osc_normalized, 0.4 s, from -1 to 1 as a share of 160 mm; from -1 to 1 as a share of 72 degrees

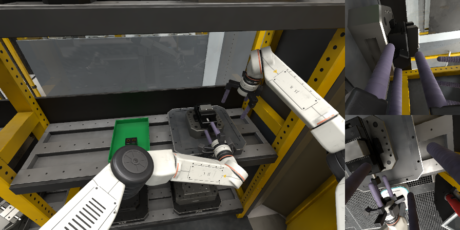R 728 -394 249, 26 0 -97, 48 -87 13, 116. L 693 -276 148, 100 -1 0, 0 9 100, 46. Camera 139 -4 704, 77 -11 -63, -14 -99 1

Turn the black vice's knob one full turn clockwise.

[0.000, 0.001, 0.000, 0.000, 0.000, 0.000, -1.00, -0.001, 0.000, -0.002, -0.526, -0.001, 0.000, 0.20]
